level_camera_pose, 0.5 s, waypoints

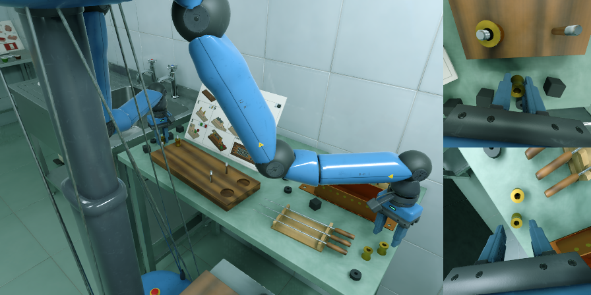R 444 638 606, 0 100 0, -52 0 85, 43. L -257 669 1182, 0 100 1, -85 1 -52, 23. Base. Camera 704, 0 51 86, 100 0 0
R611659402500600500448500585043 L436667545500600501415501448023 B500500500

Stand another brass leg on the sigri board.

L439649529500600501406501467017
